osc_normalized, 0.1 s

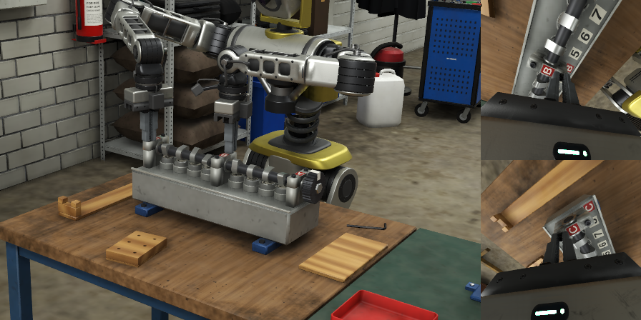R 445 -84 180, 0 0 -100, -98 19 0, 9. L 364 112 181, 0 0 -100, -93 -36 0, 8. Base. Camera 1694 1295 738, -72 -62 -31, -66 75 4

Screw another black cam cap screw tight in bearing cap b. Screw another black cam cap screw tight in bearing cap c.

[0.000, 0.001, 0.000, -0.014, 0.004, -0.330, 1.00, 0.000, 0.001, 0.000, -0.012, 0.004, -0.331, 1.00, 0.000, 0.000, 0.000]
